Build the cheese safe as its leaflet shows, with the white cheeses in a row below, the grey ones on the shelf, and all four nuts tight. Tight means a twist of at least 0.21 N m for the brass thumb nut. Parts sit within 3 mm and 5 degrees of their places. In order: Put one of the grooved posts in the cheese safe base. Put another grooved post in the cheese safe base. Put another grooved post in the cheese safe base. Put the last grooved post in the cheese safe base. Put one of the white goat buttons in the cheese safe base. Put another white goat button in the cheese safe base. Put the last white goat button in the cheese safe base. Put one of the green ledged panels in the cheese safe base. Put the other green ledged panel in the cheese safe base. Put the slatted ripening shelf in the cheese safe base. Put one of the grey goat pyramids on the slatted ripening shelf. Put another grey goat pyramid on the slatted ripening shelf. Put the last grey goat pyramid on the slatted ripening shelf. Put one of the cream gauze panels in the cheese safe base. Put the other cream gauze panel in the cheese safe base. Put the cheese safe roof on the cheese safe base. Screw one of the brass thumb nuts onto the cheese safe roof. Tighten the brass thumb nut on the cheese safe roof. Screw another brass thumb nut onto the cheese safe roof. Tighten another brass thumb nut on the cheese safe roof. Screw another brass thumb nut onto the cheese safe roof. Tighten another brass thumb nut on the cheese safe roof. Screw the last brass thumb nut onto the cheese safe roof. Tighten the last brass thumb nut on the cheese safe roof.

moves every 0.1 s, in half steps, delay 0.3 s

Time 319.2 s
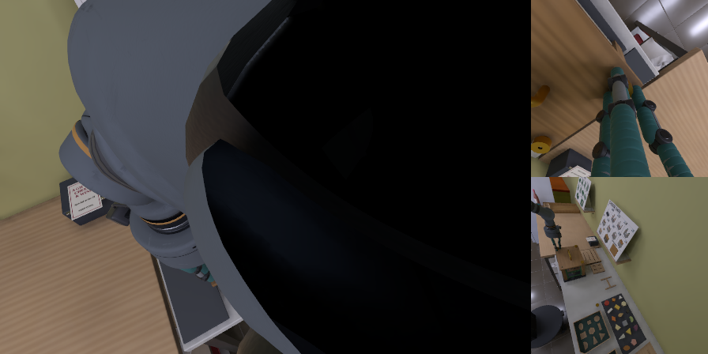C555 R469613289499600500546500411026e510509258

R498502497500604500500
R498502497500598500500
R498502497500562500500
R498502497500522500500
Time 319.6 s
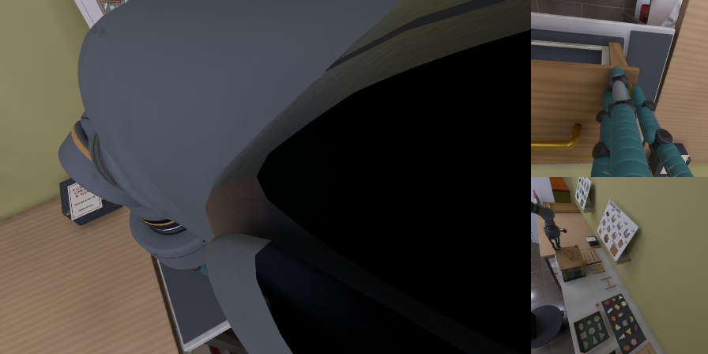C555 R470613289500600500468500405026e511511257

hold
hold
R499500498500500500500
hold
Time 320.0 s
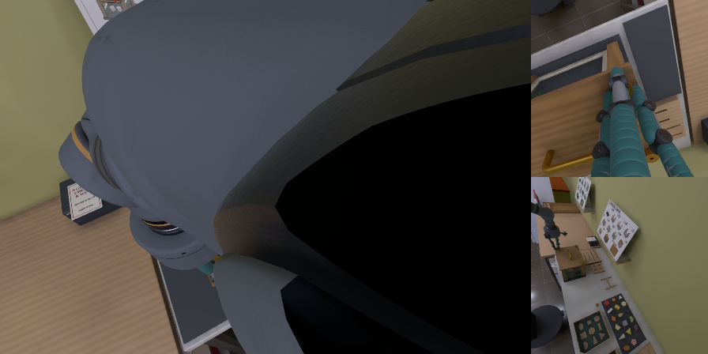C555 R470613289500600500435500424026e511511257

hold
hold
R500500500500500500500
hold
hold
hold
R500500500500500500515
R500500500500500500509
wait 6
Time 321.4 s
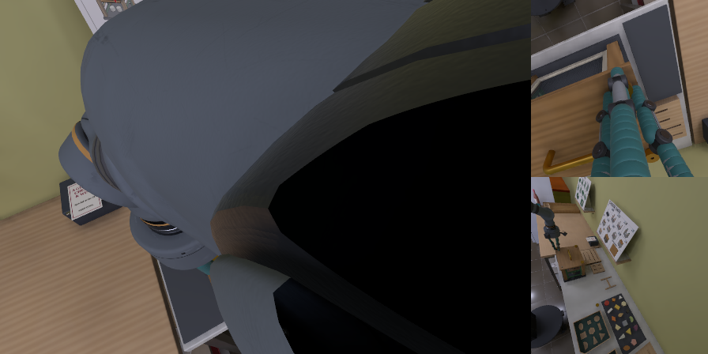C555 R470613289500600500435500424026e511511257

R500500500500488500500
R499500498500446500500
R498502497500406500500
R497502499500388500500
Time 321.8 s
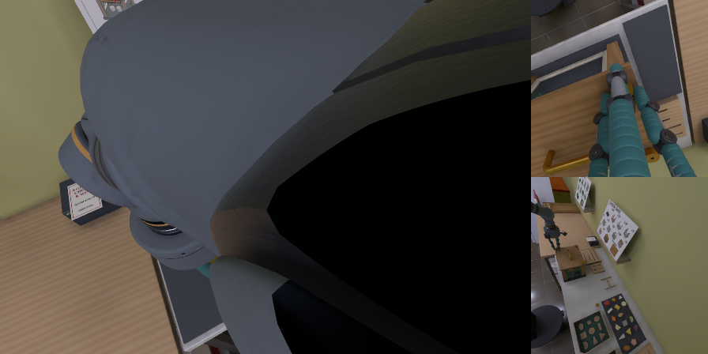C555 R470613289500600500435500424035e511511257

R500500500497384499500
R500498500497384499500
R500500500498384501500
R500500500499384503500
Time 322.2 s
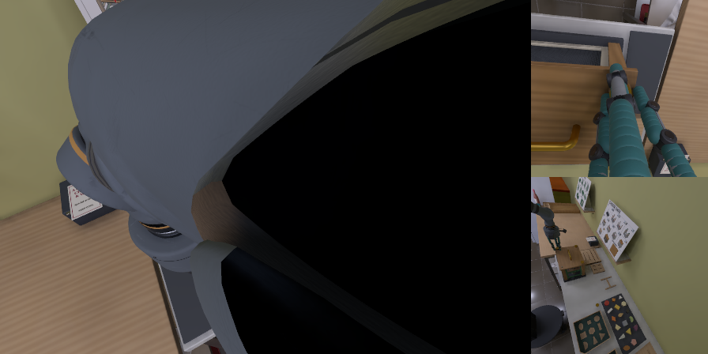C555 R469613289500600501488501401035e511510257

R500498500500384500500e502498499
R500498500500386500500
R500500500498386501500
R500500500498386501500
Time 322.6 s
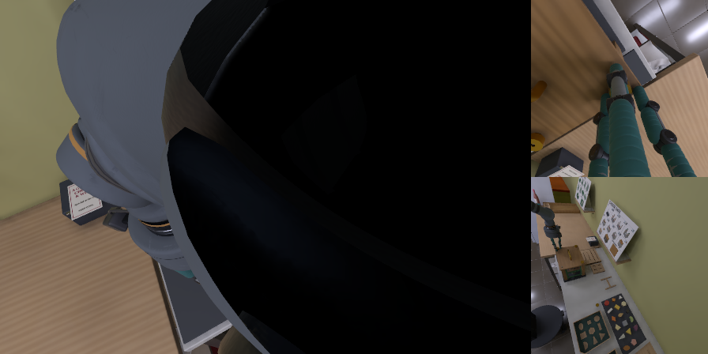C555 R469613289500600500568500426035e510508259

R500500500500384500500
R500500500500384500500
R500498500500386500500
R501498502497388499500
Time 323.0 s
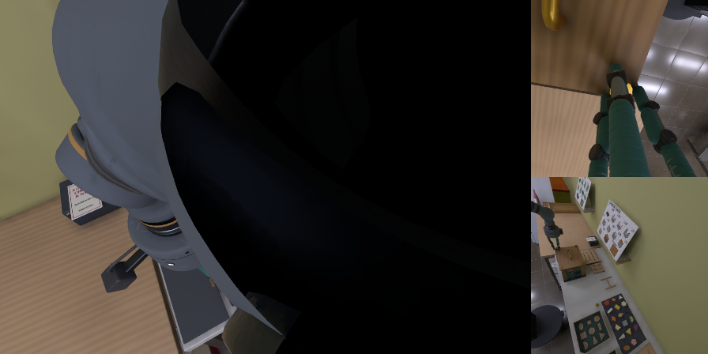C555 R469613289500600500600500503035e510508259

R501500502497388499500e499498506
R500500500498386501500
R501498497500386500500
R500498500500386500500
